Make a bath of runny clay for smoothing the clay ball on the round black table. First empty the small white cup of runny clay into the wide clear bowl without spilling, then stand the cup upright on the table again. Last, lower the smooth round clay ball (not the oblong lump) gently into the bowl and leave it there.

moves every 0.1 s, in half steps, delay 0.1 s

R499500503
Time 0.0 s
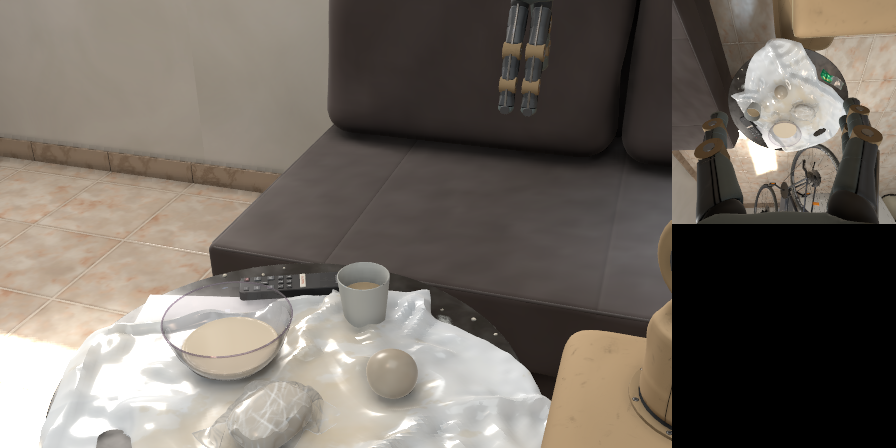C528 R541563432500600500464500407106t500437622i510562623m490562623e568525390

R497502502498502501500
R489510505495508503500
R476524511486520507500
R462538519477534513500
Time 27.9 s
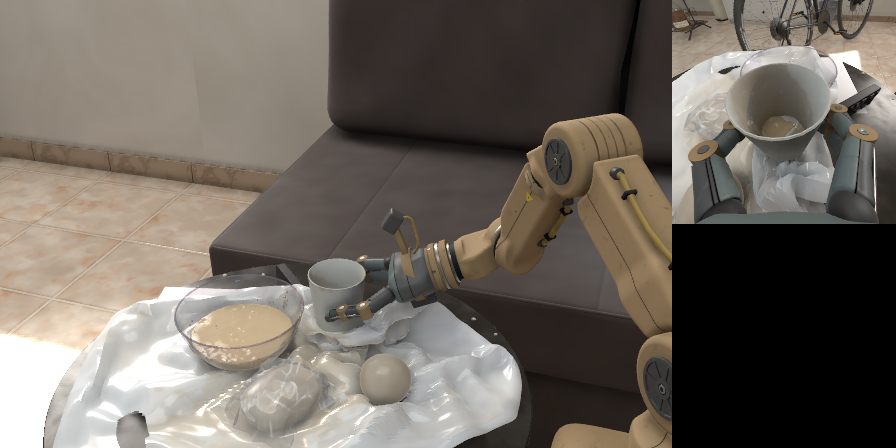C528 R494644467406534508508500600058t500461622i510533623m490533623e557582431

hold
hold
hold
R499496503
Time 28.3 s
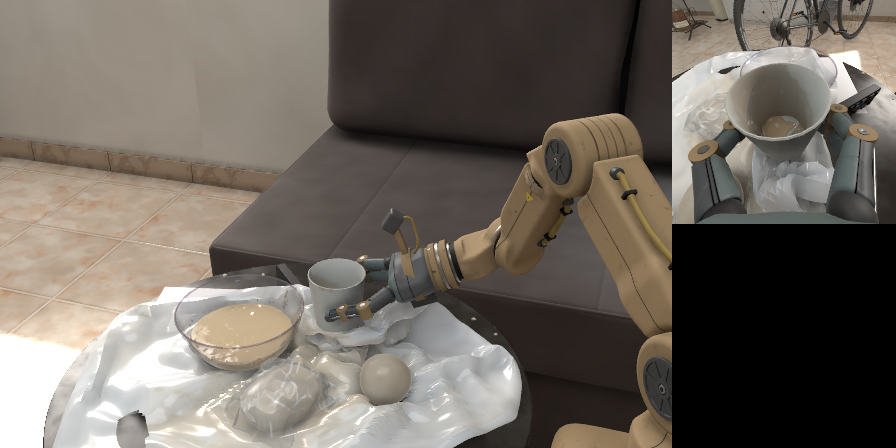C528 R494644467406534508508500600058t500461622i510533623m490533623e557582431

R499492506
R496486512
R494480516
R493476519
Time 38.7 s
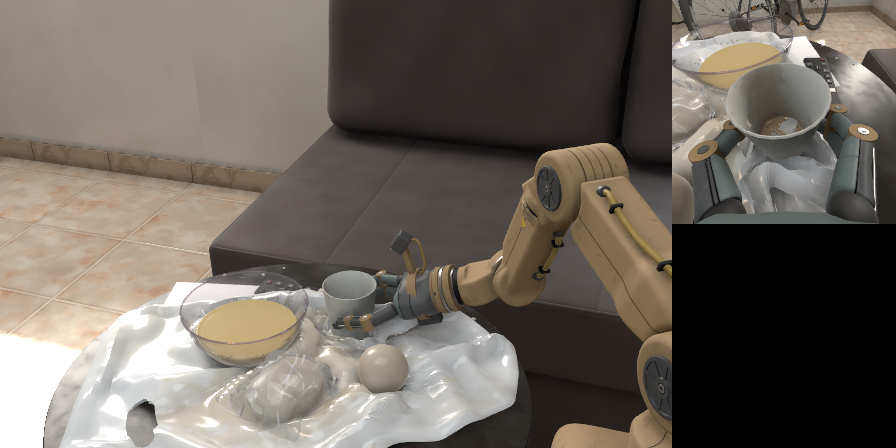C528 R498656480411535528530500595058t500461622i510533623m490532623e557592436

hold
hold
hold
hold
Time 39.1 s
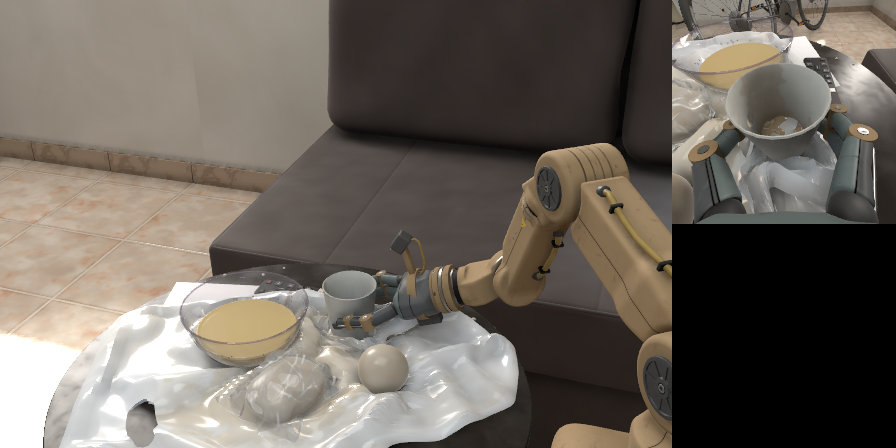C528 R498656480411535528530500595058t500461622i510533623m490532623e557592436

R498500501
R497500502
R494500506
R491500508500498500500
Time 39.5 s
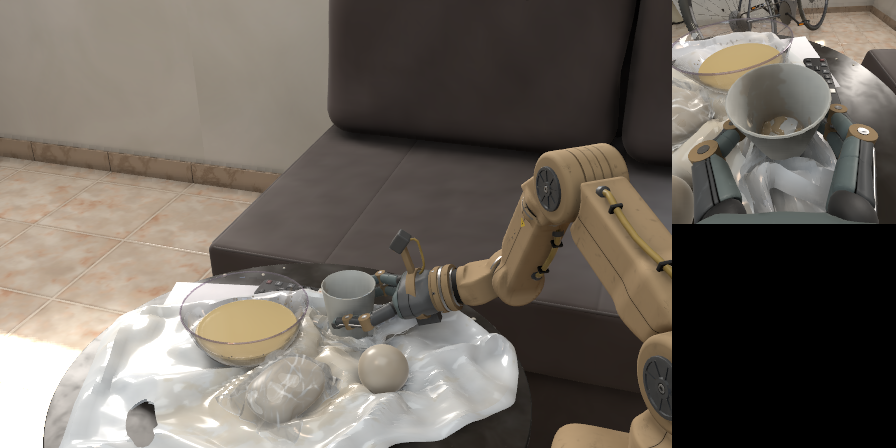C528 R498656481411535528530500595058t500461622i510533623m490532623e556592436

R488502511
R489502512
R491504511
R492506510
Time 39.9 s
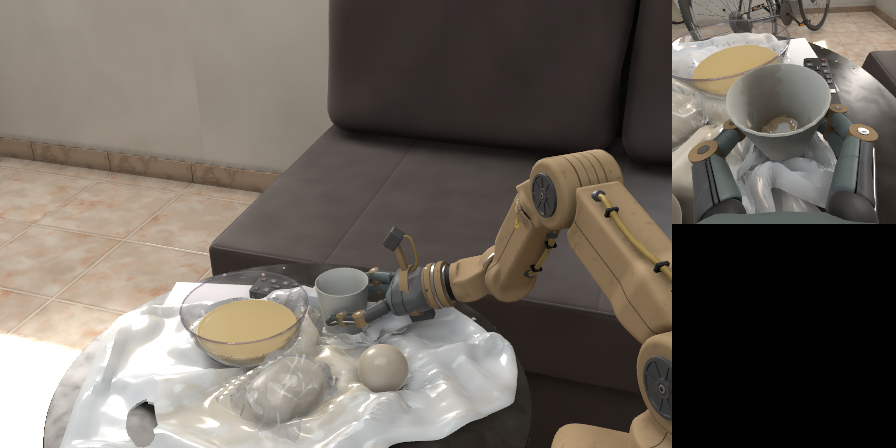C528 R495657483410535528529500596058t500461622i510533623m490532623e555594437

R494506506
hold
R498502501
hold
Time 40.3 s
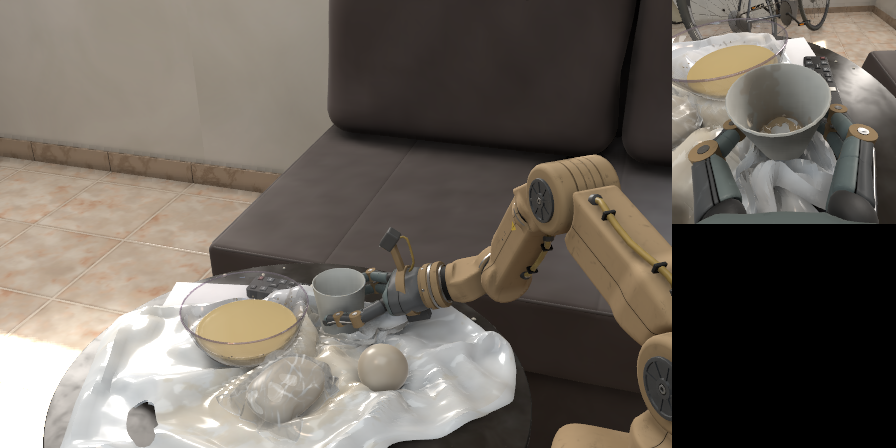C528 R495657484410535528529500596058t500461622i510533623m490532623e555596437

hold
hold
hold
hold
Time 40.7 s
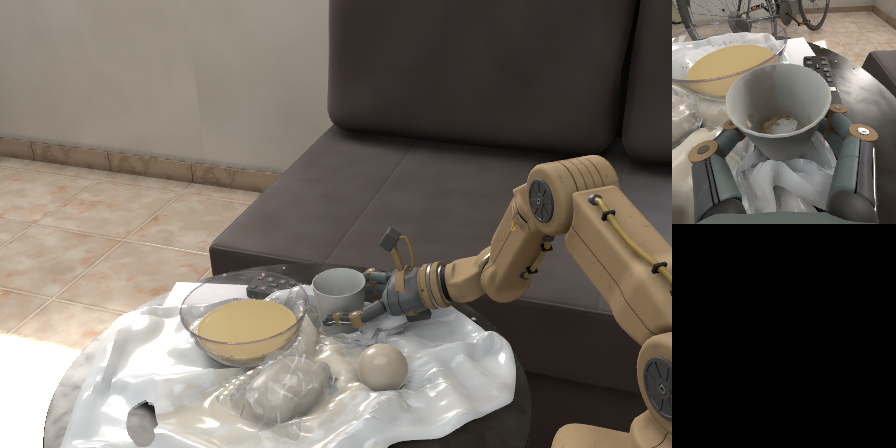C528 R495657484410535528530500596058t500461622i510533623m490532623e555596437

hold
hold
hold
hold
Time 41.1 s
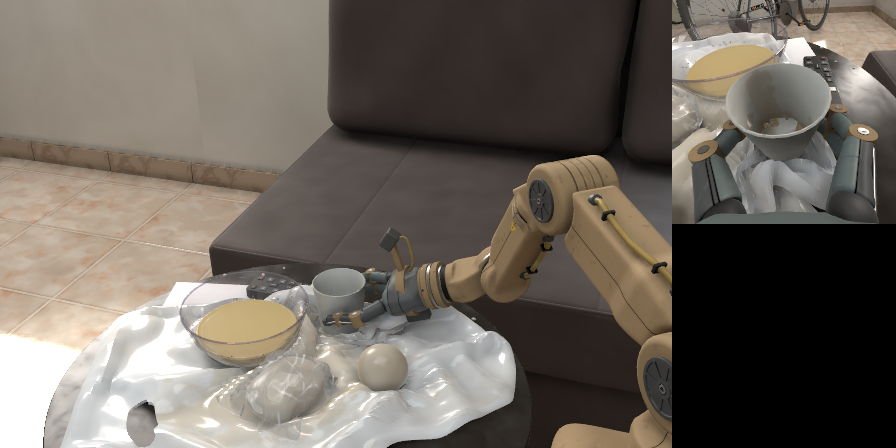C528 R495657484410535528530500596058t500461622i510533623m490532623e555596437

hold
hold
hold
hold
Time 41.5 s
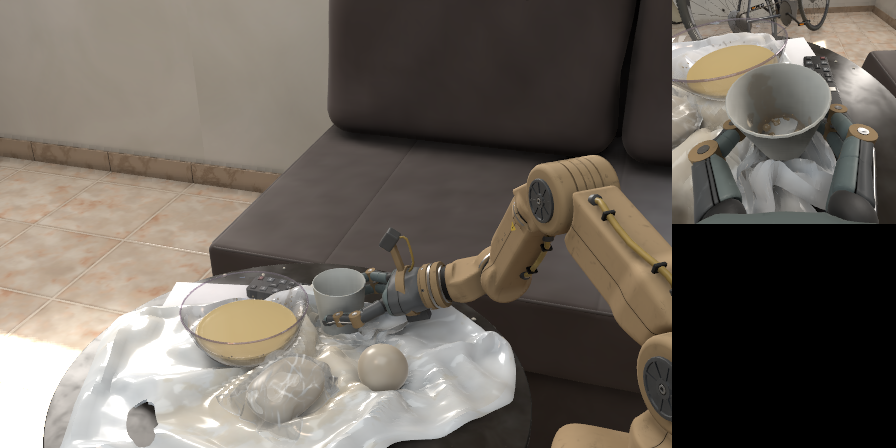C528 R495658484410535528530500596058t500461622i510533623m490532623e555596437

hold
hold
hold
hold
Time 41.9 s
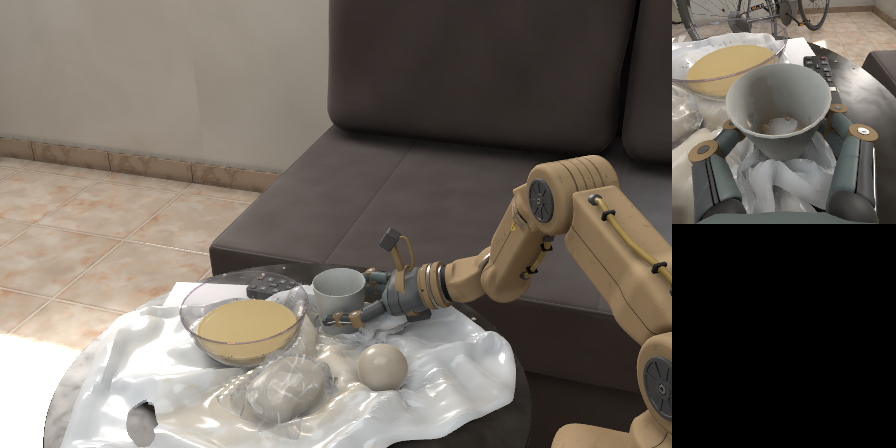C528 R495657484410535528530500596058t500461622i510533623m490532623e555596437

hold
hold
hold
hold
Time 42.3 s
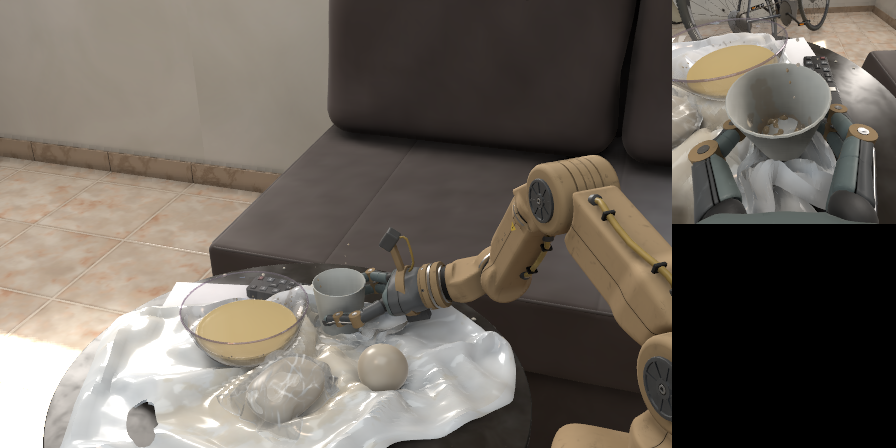C528 R495658484410535528530500596058t500461622i510533623m490532623e555596437

hold
hold
hold
hold
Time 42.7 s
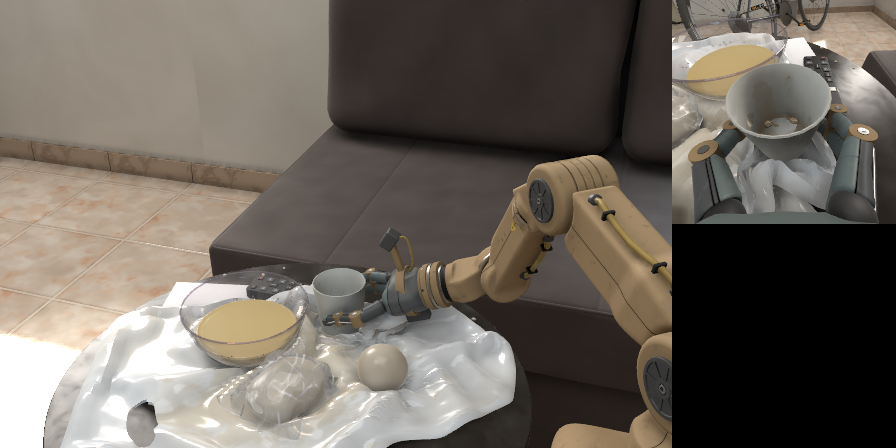C528 R495658484410535528530500596058t500461622i510533623m490532623e555596437

hold
hold
hold
hold
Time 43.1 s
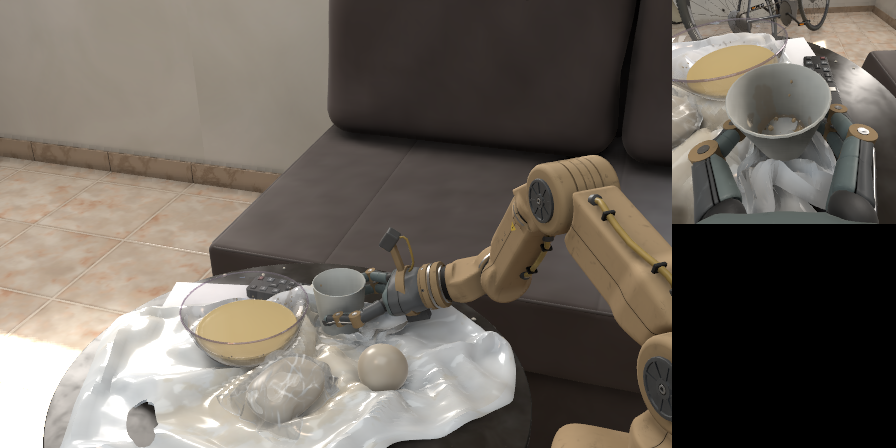C528 R495658484410535528530500596058t500461622i510533623m490532623e555596437

hold
hold
hold
hold
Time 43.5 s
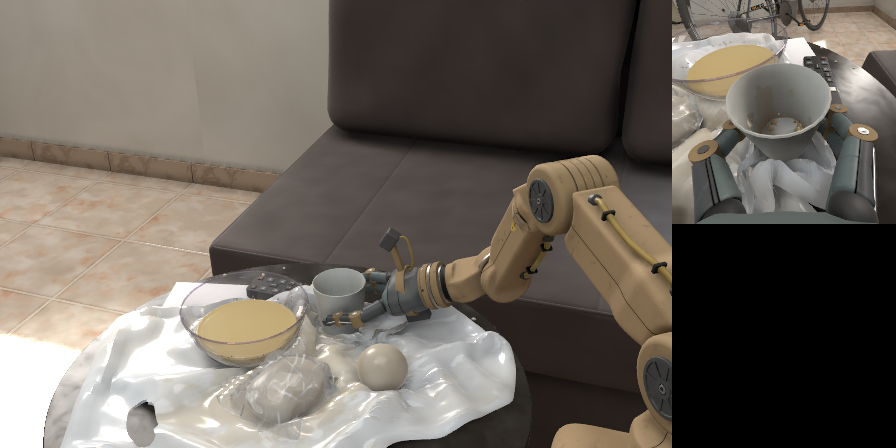C528 R495658484410535528530500596058t500461622i510533623m490532623e555596437

hold
hold
hold
hold
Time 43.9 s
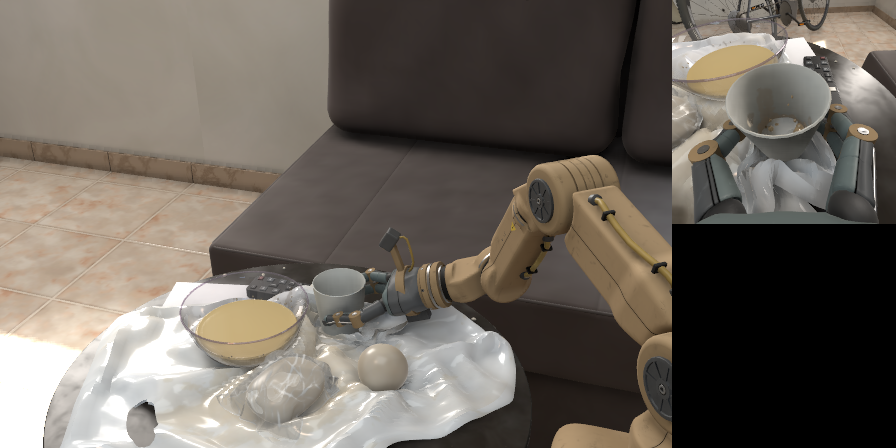C528 R495658484410535528530500596058t500461622i510533623m490532623e555596437

hold
hold
hold
hold
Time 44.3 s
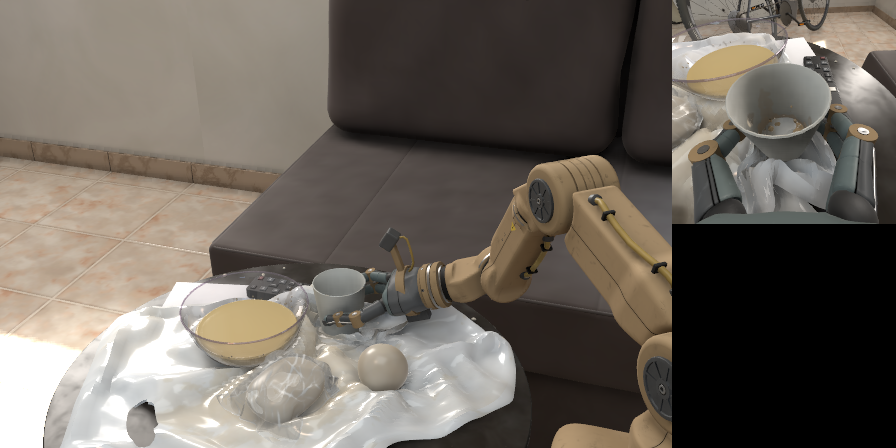C528 R495658484410535528530500596058t500461622i510533623m490532623e555596437

hold
hold
hold
hold
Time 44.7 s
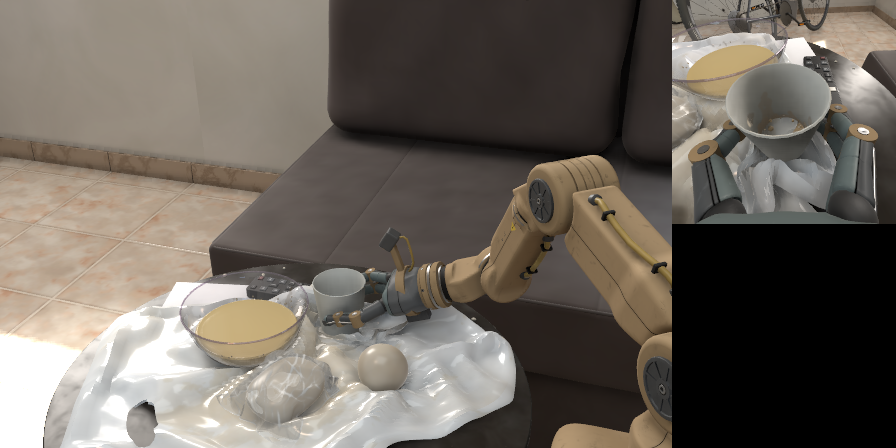C528 R495657484410535528530500596058t500461622i510533623m490532623e555596437

Rt500508499i500494499m500494499
Rt500502500i500498500m500499500
Rt500499500i500501500m500501500
Rt500499500i500502500m500501500
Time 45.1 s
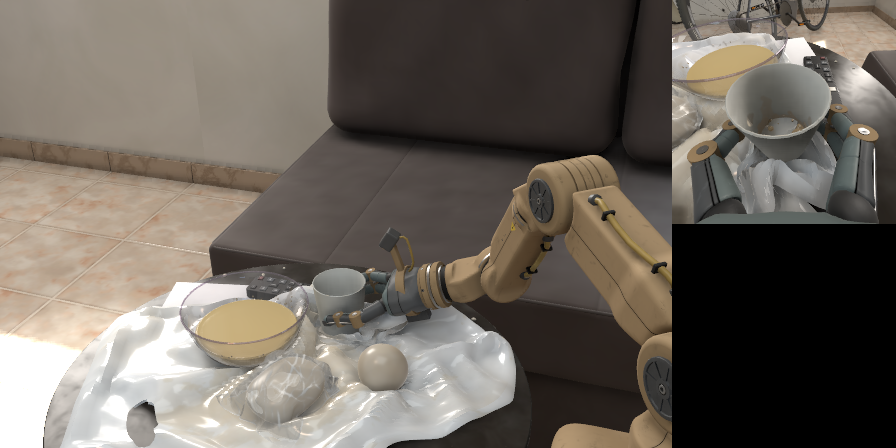C528 R495658484410535528530500596060t500460622i510534623m490533623e555596437

Rt500498500i500502500m500502500
Rt500498500i500503500m500503500
Rt500494500i500508500m500509500
Rt500489500i500513500m500514500
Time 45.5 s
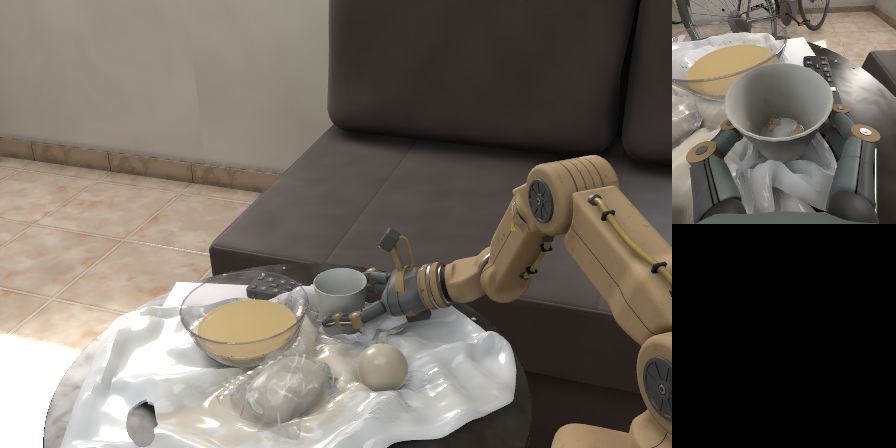C528 R495658484411535528530500596066t500457622i510538623m490537623e555596437

Rt500488501i500515500m500516500
Rt500492500
Rt500497500
hold
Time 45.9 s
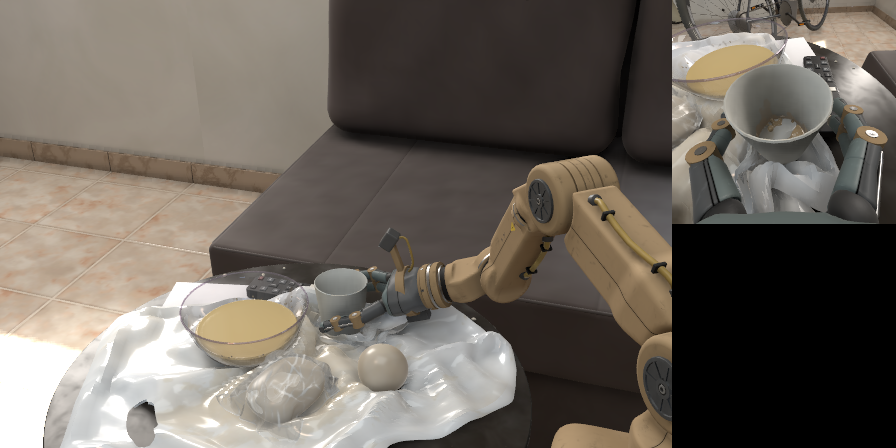C528 R495658484411535528530500596092t500446622i510552623m490552624e555596437

hold
hold
hold
hold
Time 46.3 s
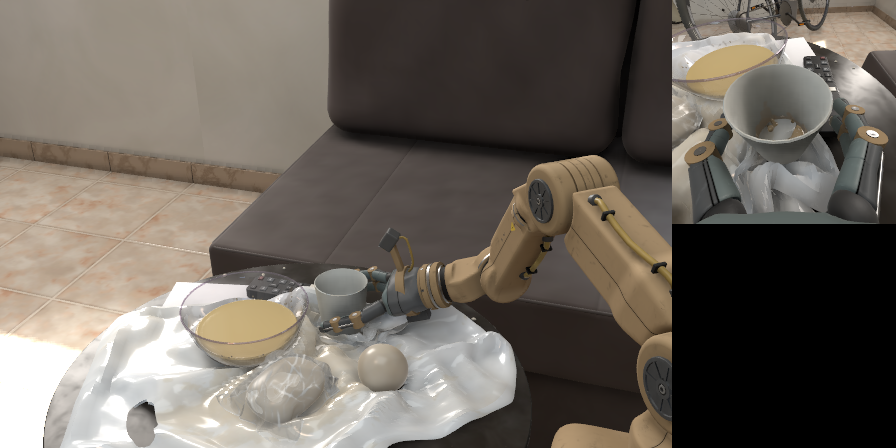C528 R495658484411535528530500596092t500446622i510552623m490552623e555596437

hold
hold
hold
hold
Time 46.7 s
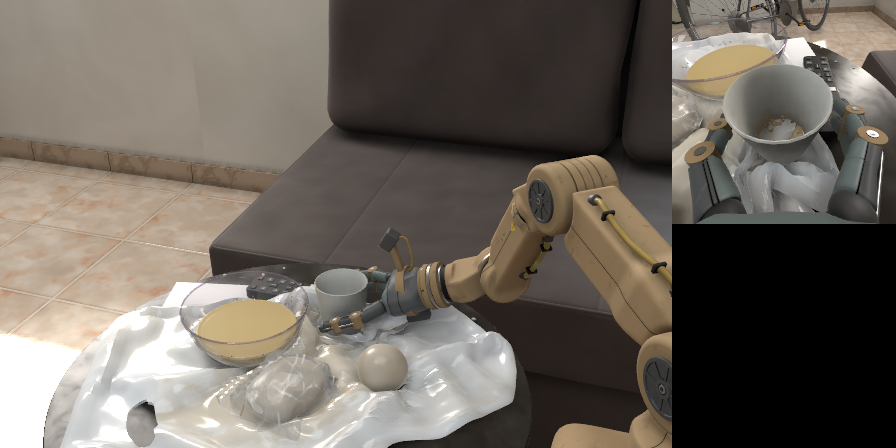C528 R495658484411535528530500596092t500446622i510552623m490552623e555596437

hold
hold
hold
hold
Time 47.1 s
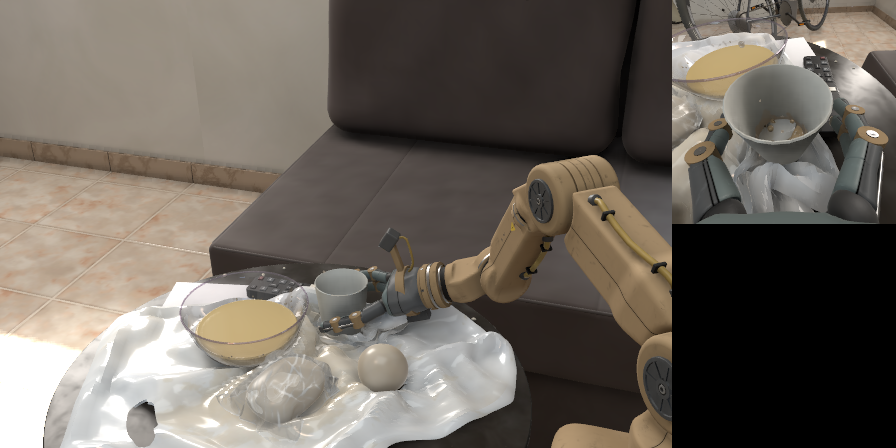C528 R495658484411535528530500596092t500446622i510552623m490552623e555596437

hold
hold
hold
hold
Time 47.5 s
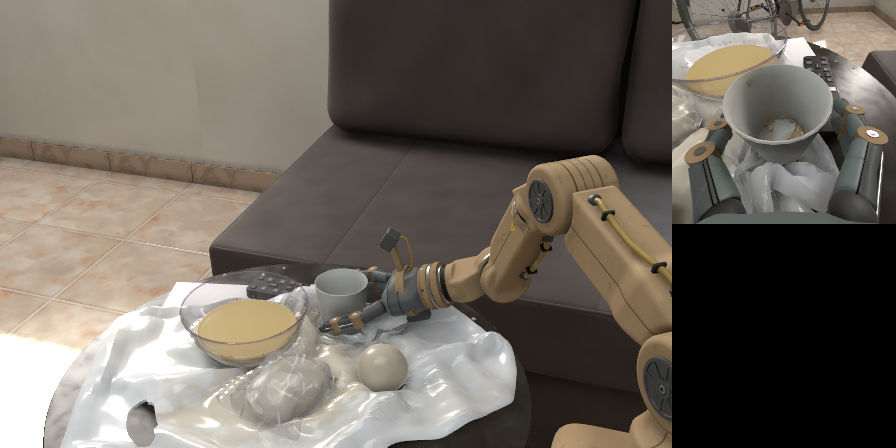C528 R495658484411535528530500596092t500446622i510552623m490552623e555596437

hold
hold
R503498501
R504490499
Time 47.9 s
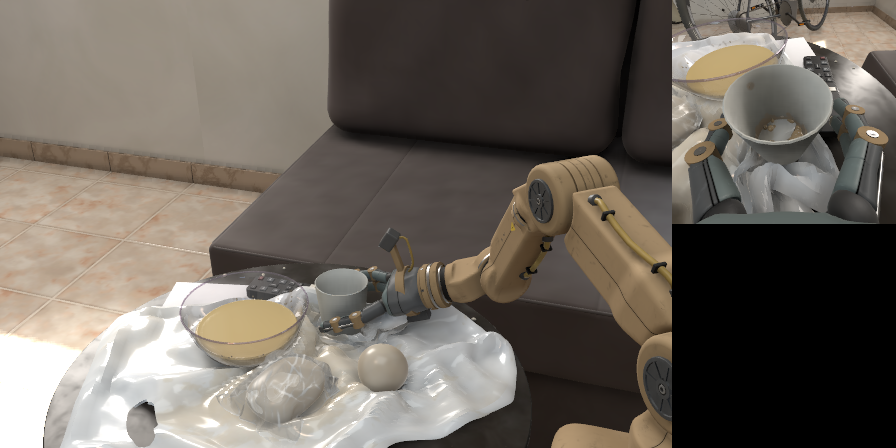C528 R495657484411535528530500596092t500446622i510552623m490552623e555595437

R512474497
R520458494499498498500
R528444491498494494500
R533434488497490488500
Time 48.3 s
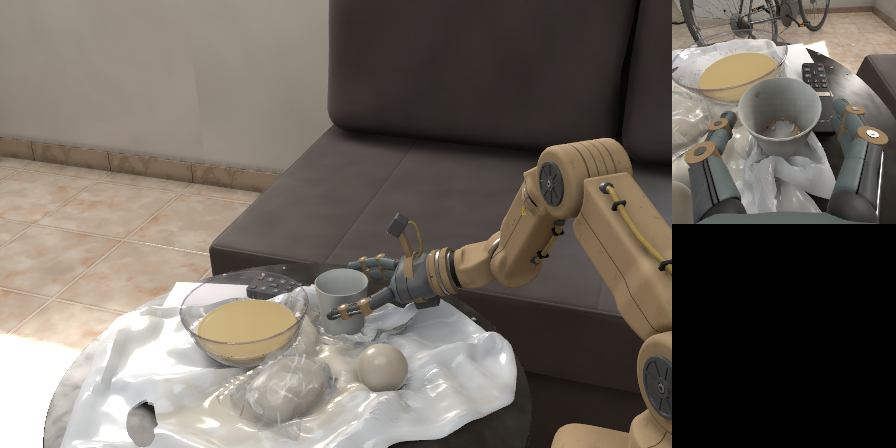C528 R499649482411537526528500596092t500446622i510552623m490552623e558587434

R528442484495486482500
R523458480496480476500
R519472478495478472500
R516484474495478472500
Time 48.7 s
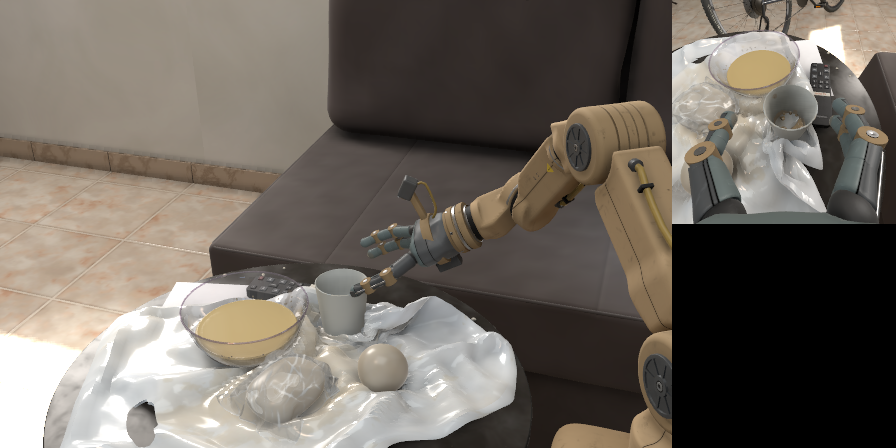C528 R505639478416552513515499599092t500446622i510552623m490552623e562577429

R513492472497476471500
R511498471497476471500
R509502470499476469500
R507506471501476470500
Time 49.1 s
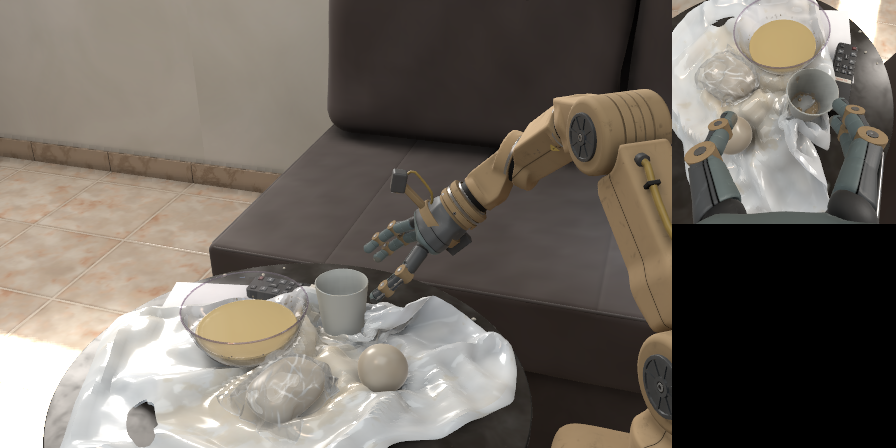C528 R508639471429570499498500600092t500446622i510552623m490553623e560574426

R506508469503478472500
R508510468503478472500
R506510467504476471500
R506512462504476471500
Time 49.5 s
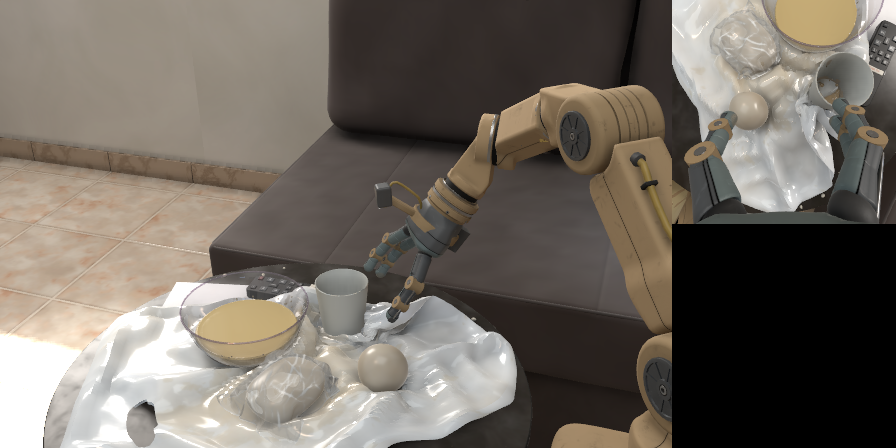C528 R510641464446584490481499598092t500446622i510552623m490553623e557573424

R509514456505478472500
R509516453506482477500
R508512461503488486500
R507508474501494494500
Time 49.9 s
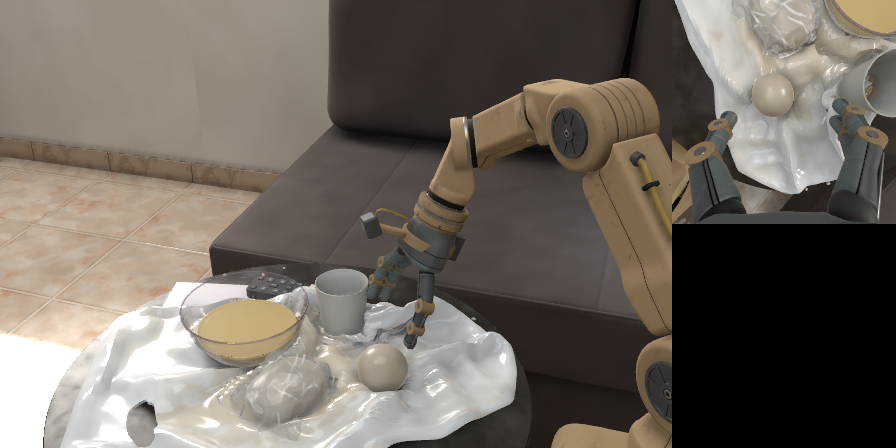C528 R512644455462592487468500595092t500446622i510552623m490553623e554569419

R504506488
hold
hold
R500500500
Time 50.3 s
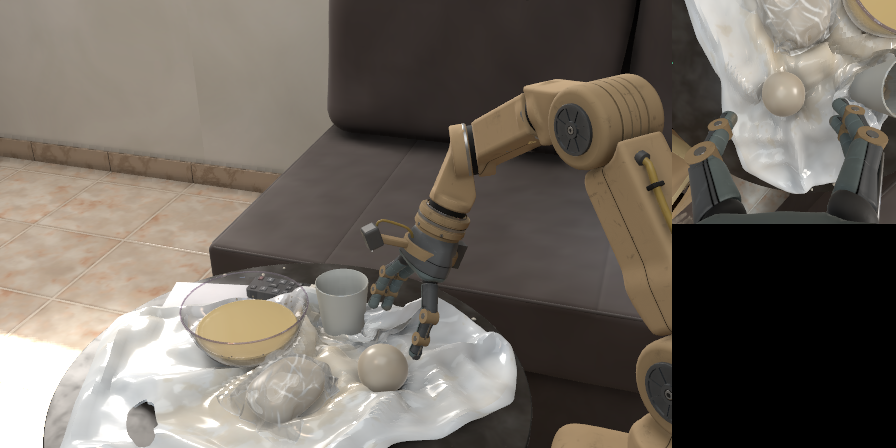C528 R512644453463592487467500594092t500446622i510552623m490553623e555568418

hold
hold
hold
hold
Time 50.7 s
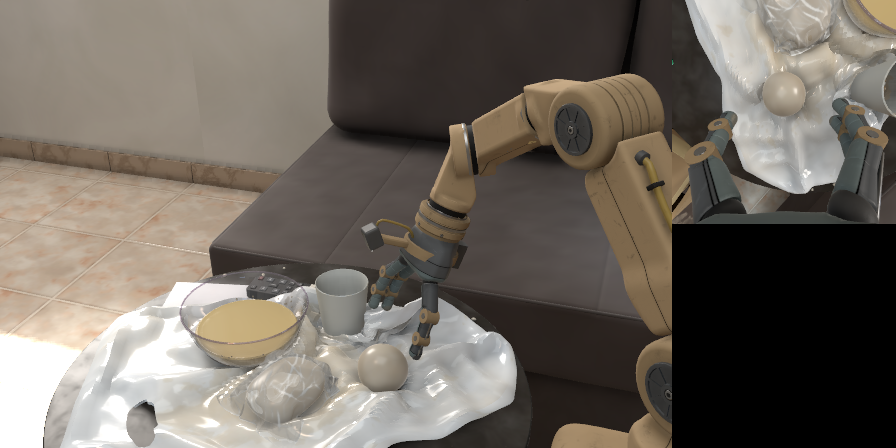C528 R512644453463592487467500594092t500446622i510552623m490553623e555568418

hold
hold
hold
hold
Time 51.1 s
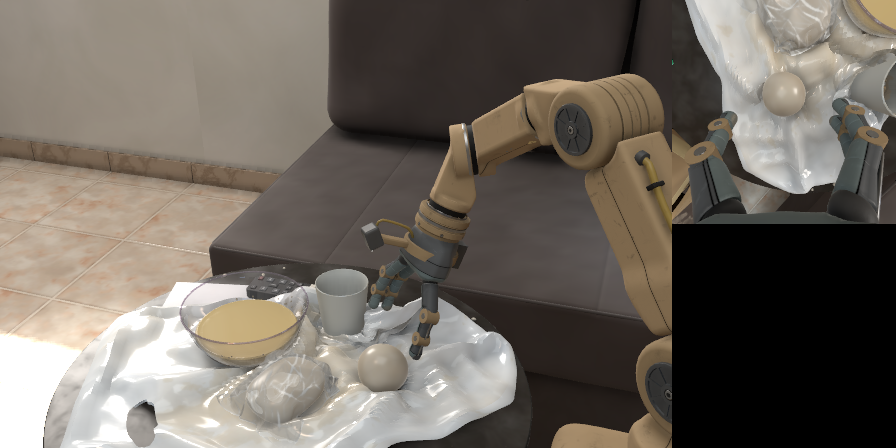C528 R512644453463592487467500594092t500446622i510552623m490553623e555568418

hold
hold
hold
hold
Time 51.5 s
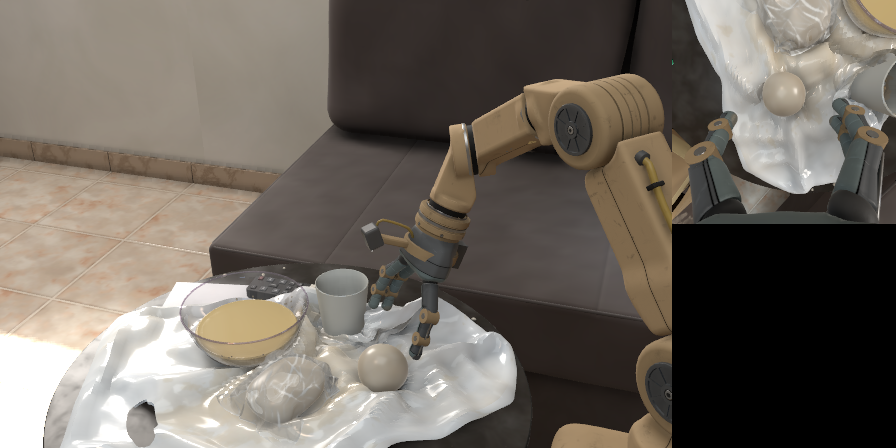C528 R512644453463592487467500594092t500446622i510552623m490553623e555568418

hold
hold
hold
hold
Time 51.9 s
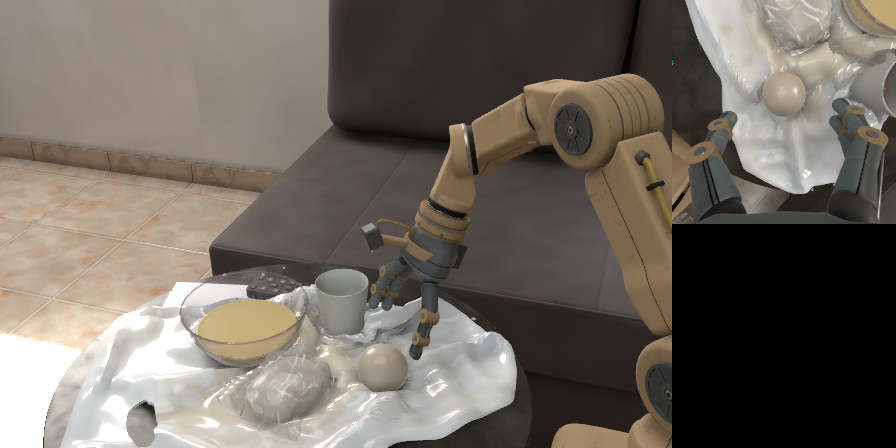C528 R512644453463592487467500594092t500446622i510552623m490553623e555568418

hold
hold
hold
hold
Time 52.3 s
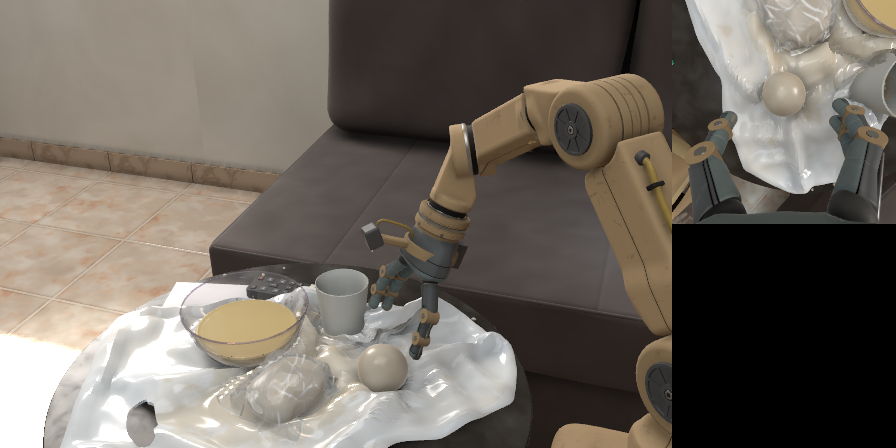C528 R512644453463592487467500594092t500446622i510552623m490553623e555568418

hold
hold
hold
hold
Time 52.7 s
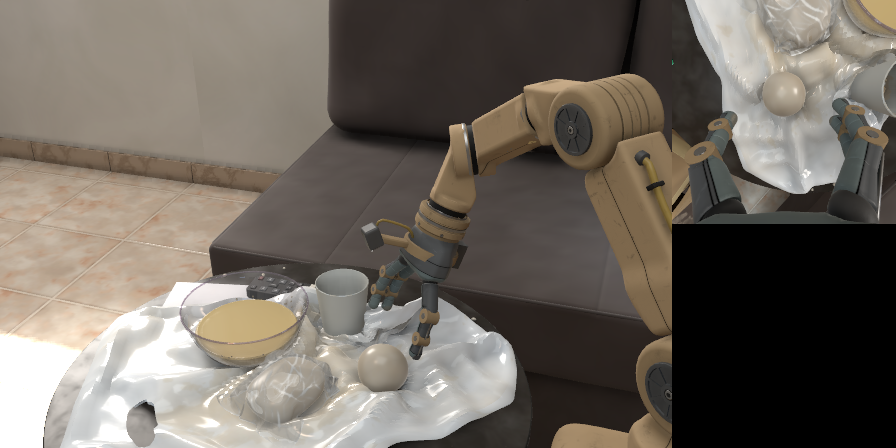C528 R512644453463592487467500594092t500446622i510552623m490553623e555568418

hold
hold
hold
hold
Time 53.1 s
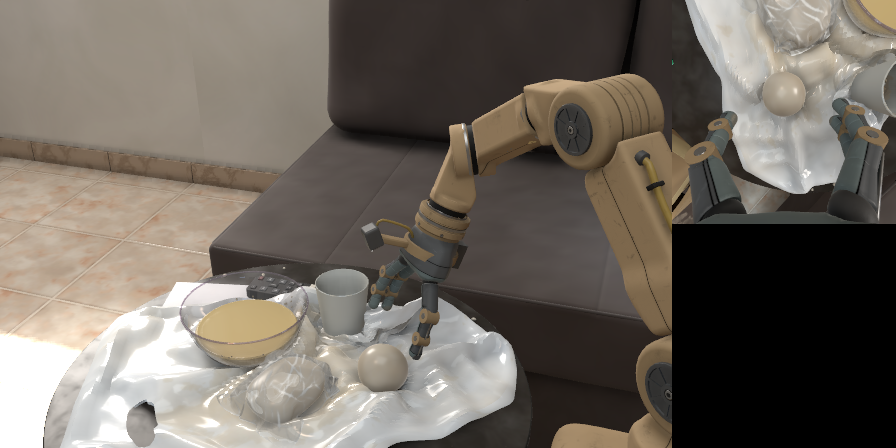C528 R512644453463592487467500594092t500446622i510552623m490553623e555568418

hold
hold
hold
hold
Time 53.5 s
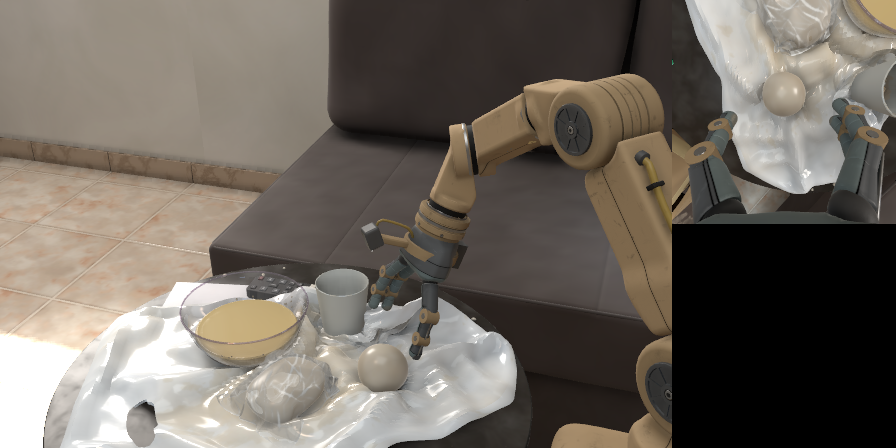C528 R512644453463592487467500594092t500446622i510552623m490553623e555568418

hold
hold
hold
hold
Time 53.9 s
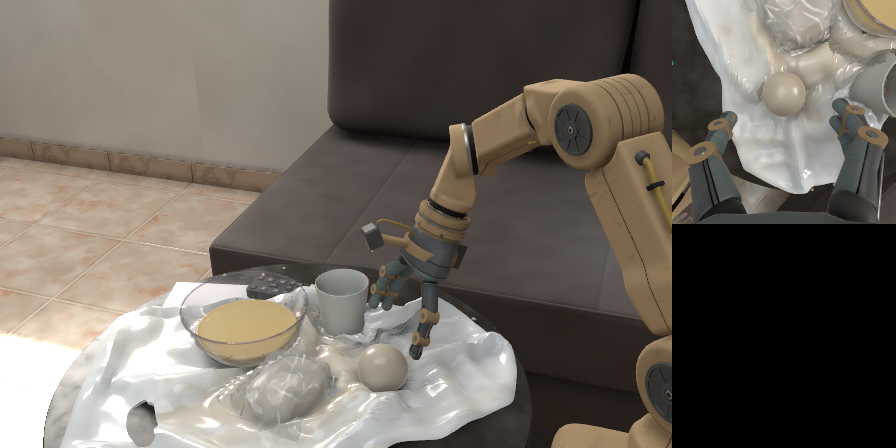C528 R512644453463592487467500594092t500446622i510552623m490553623e555568418

hold
hold
hold
hold
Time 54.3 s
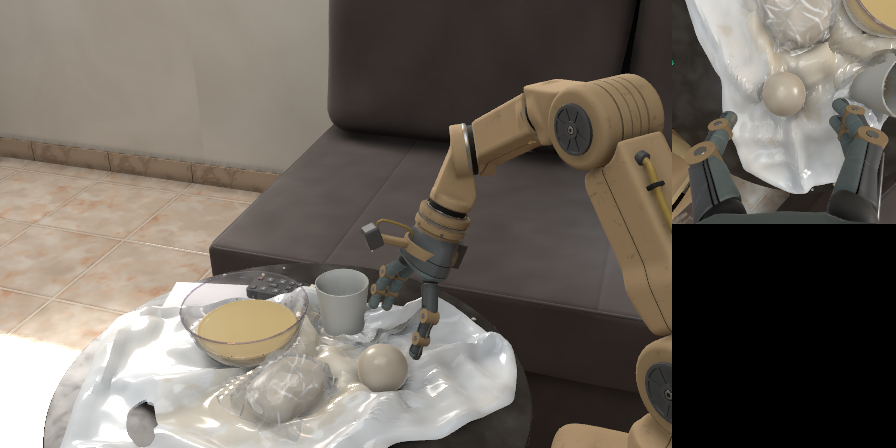C528 R512644453463592487467500594092t500446622i510552623m490553623e555568418

hold
hold
hold
R497510499t500503500i500499500m500499500
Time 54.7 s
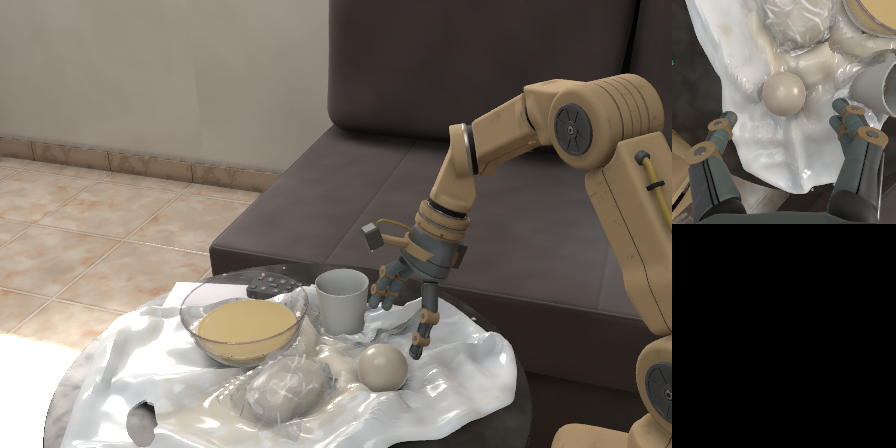C528 R512644453463592487467500594092t500446622i510552623m490553623e555568418

R494520499t500504500
R489536498t500507501i500496501m500496501
R485548496t500500501i500500499m500501500
R485548496t500503500i500497500m500497500
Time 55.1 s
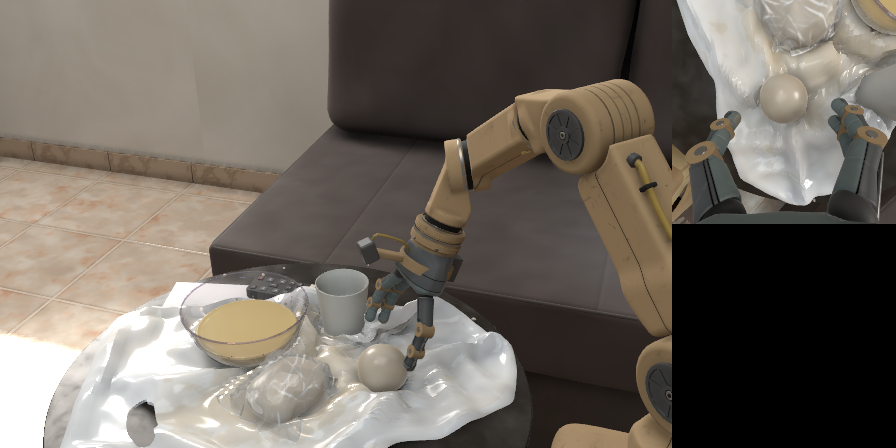C528 R510652452463592487467500594085t500451623i510550624m490551624e552571420

R488542496500502500500t500506501i500495501m500494501
R491532497t500499499i500499500m500500499
R493522497500500500500i500501499m500501499
R496514501i500502499
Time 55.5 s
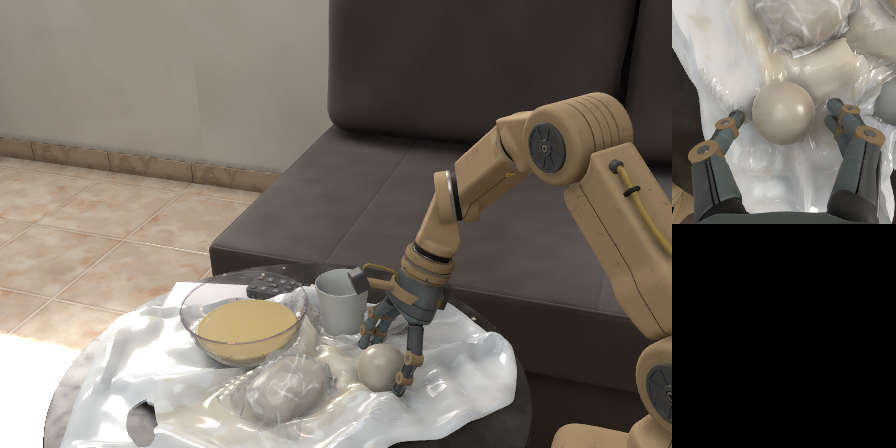C528 R508659451463592487468500595083t500451623i510548624m490549623e550574422

R498508501
Ri500501500
hold
R498500501
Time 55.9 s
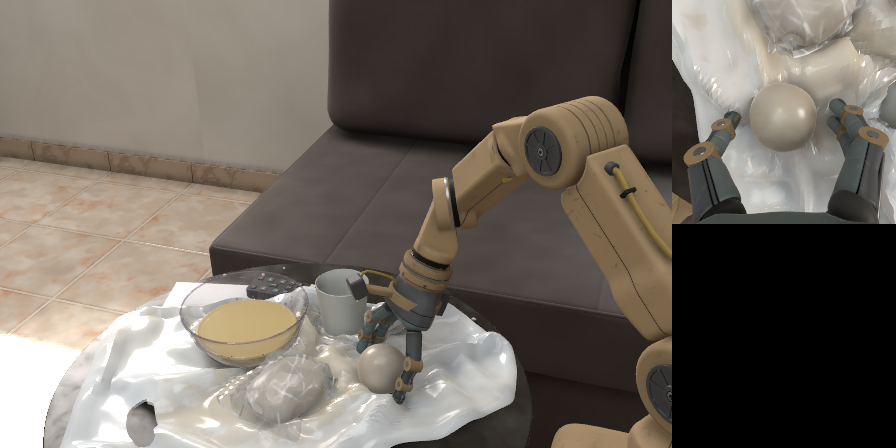C528 R508660451463592487468500595086t500450622i510550623m490550623e550575422

hold
hold
R500500500
Rt500506500i500495500m500494500
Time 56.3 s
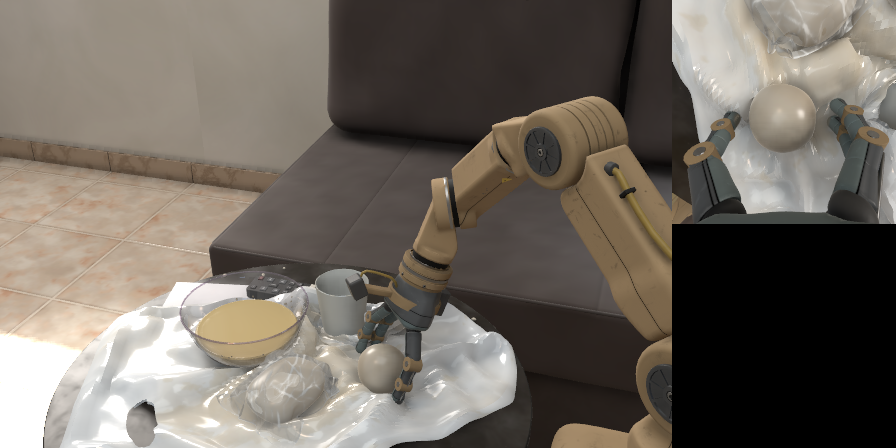C528 R507660451463592487468500595086t500449622i510550623m490550623e549575422

hold
Ri500495500m500494500
Ri500495500m500494500
Ri500495500m500494500
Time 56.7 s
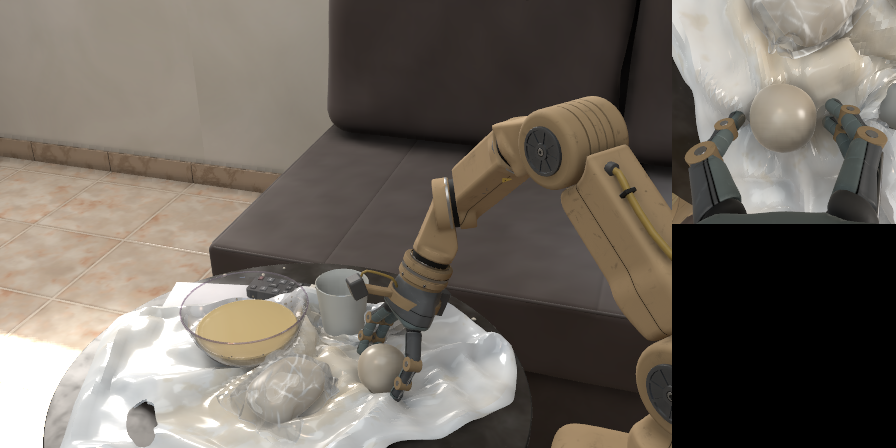C528 R507660451463592487468500595075t500455622i510544623m490543623e549575422

Rt500502500i500495500m500494500
Rt500503500i500495500m500494500
Rt500504500i500495500m500494500
Rt500504500i500495500m500495500
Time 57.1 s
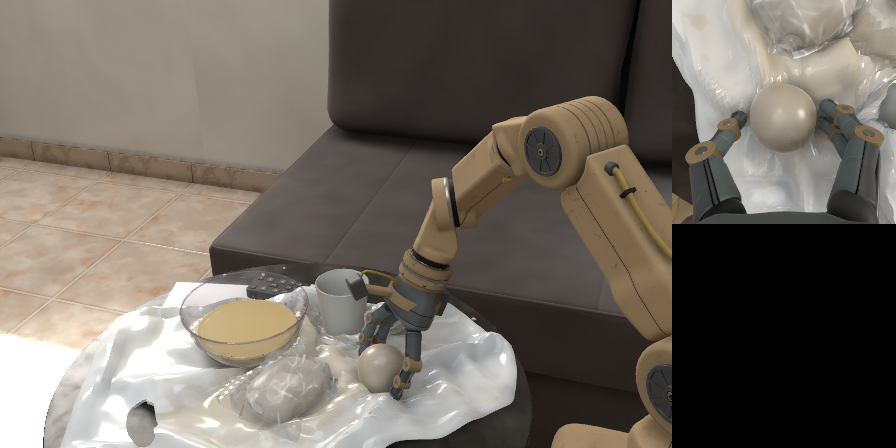C528 R507660451463592487468500595066t500457622i510539623m490536623e549575422

Rt500504500i500495500m500495500
Rt500504500i500495500m500495500
Rt500504500i500495500m500495500
Rt500504500i500495500m500495500
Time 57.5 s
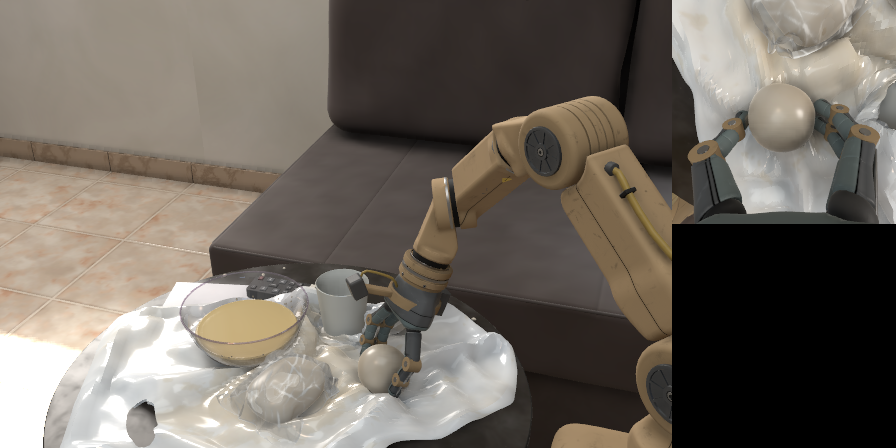C528 R507660451463592487468500595057t500461622i510533623m490532623e549575422

Rt500504500i500495500
Rt500505500i500495500m500495500
Ri500495500
Rt500501500m500495500
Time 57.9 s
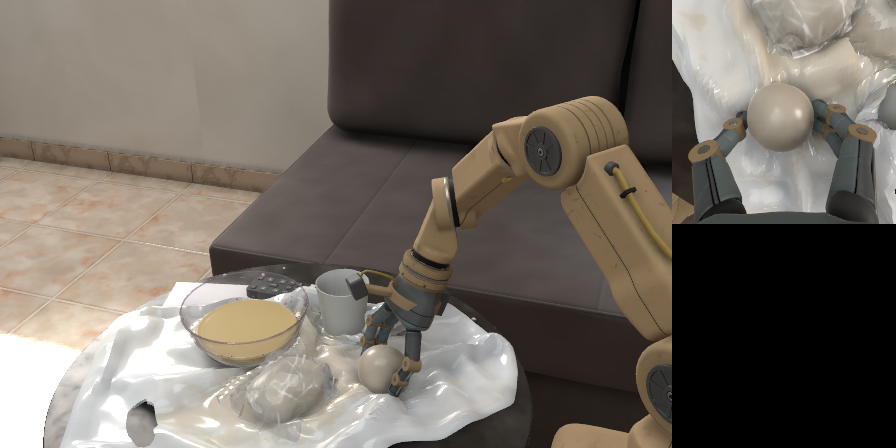C528 R507660451463592487468500595056t500461622i510532623m490531623e549575422

Ri500495500
Rt500501500m500499500
Rt500501500i500495500
Ri500495500m500501500
